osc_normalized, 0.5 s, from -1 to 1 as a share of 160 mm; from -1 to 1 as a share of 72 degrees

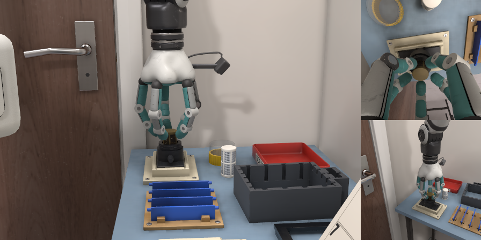R 611 95 85, 0 0 -100, -91 41 0, 34, tips 0 -24 147, 25 -8 147, 15 21 147, -15 20 147, -24 -8 147. Camera -43 -414 307, 78 58 -24, 59 -81 -1

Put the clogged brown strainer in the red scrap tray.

[0.001, 0.003, -0.044, 0.000, 0.000, 0.000, 0.87, 0.000, 0.021, -0.003, -0.049, 0.020, 0.003, -0.022, -0.026, 0.003, 0.015, -0.018, 0.003, 0.030, 0.009, 0.002]
